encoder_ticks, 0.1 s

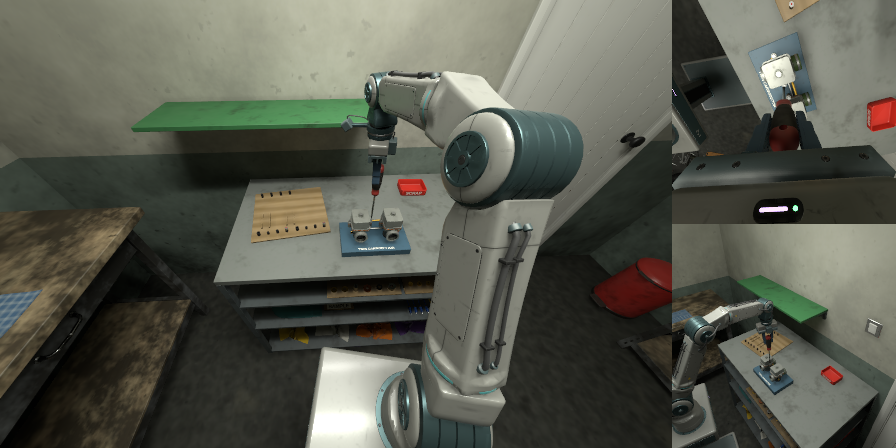R joints 0 23 21 79 -11 81 115, 572 117 295, -1 -5 -100, 100 -7 0, 31. Torso joints 509. Camera 4 161 672, 69 9 -72, 13 -99 0
2052,2313,2284,2942,1924,2971,3351,31,509

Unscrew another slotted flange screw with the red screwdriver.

2007,2320,2217,2921,1957,2989,3647,23,509
